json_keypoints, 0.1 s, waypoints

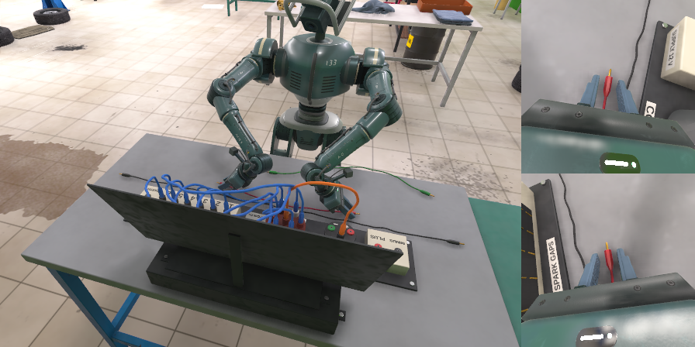R 509 -243 16, -11 -71 -69, -99 15 1, 32. L 522 220 16, -9 70 -71, 99 13 0, 32. Base. Camera 1279 110 779, -73 -20 -65, -27 96 1
{"right": {"points": [522.1, -157.6, 99.1, 534.3, -246.8, 15.7, 483.1, -239.2, 16.1]}, "left": {"points": [532.9, 136.1, 101.2, 547.3, 223.2, 15.8, 496.1, 216.3, 15.8]}, "base": [0.0, 0.0, 0.000]}

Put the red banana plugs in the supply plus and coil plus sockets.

{"right": {"points": [522.5, -158.5, 99.7, 519.6, -244.4, 15.4, 499.8, -241.6, 15.6]}, "left": {"points": [532.8, 135.3, 101.1, 532.0, 220.3, 15.8, 512.2, 217.8, 15.8]}, "base": [0.4, -0.2, 0.000]}
